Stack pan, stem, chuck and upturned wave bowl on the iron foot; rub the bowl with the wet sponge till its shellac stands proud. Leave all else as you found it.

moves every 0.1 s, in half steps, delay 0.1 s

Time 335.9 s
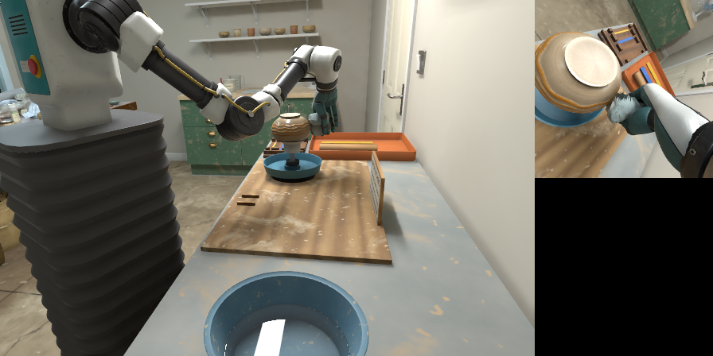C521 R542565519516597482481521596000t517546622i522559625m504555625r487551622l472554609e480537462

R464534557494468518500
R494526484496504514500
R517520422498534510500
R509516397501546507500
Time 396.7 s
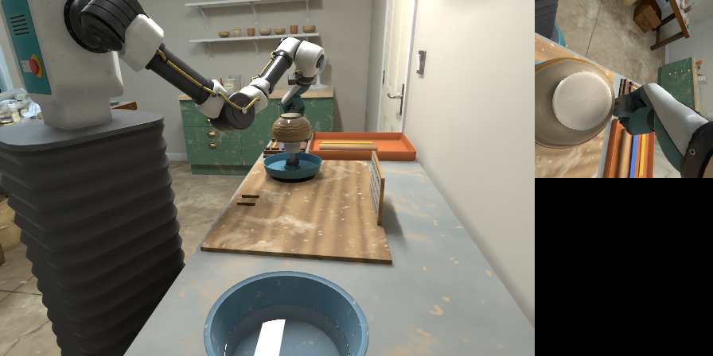C521 R526559535534593510426520565000t516547620i523559625m504557624r488553621l473555609e474539471

R561478424508562491500
R534484429506548492500
R497484481506510492500
R469482537505470493500
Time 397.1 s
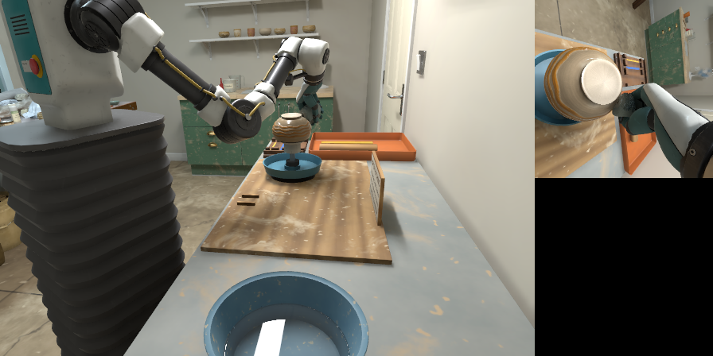C521 R535555523542591504450519585000t516547620i523559625m504557624r488553621l473555609e477542456

R446490557502452496500
R443498544502456499500
R484502509498488501500
R533500474497524503500
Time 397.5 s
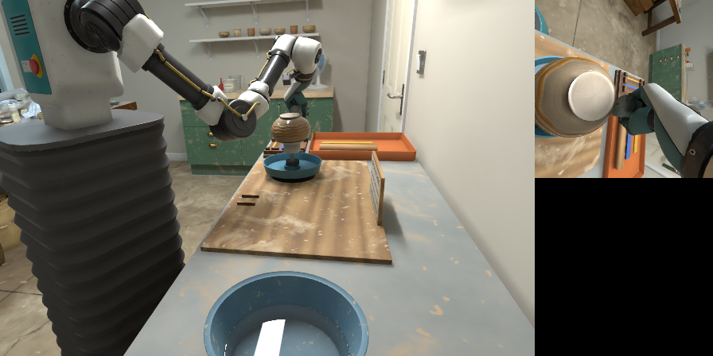C521 R526555532540590516430519569000t516547620i523559625m504557624r488553621l473555609e474542463

R554504449497542503500
R544508447497538505500
R510506494497506505500
R477498546497472503500
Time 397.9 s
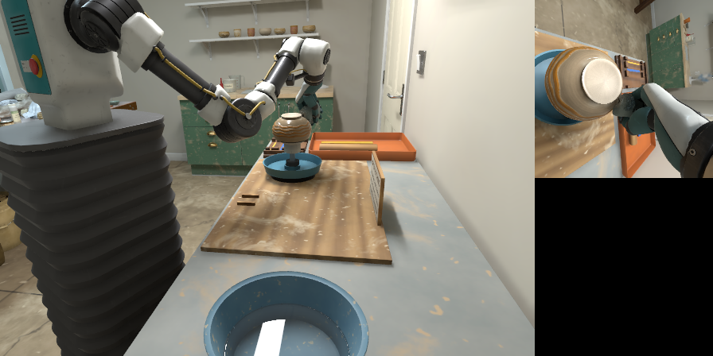C521 R536556523539592503448519583000t516547620i523559625m504557624r488553621l473555609e478541457

R444496564499452498500
R434496546500456497500
R477492504505488496500
R530488467505524496500
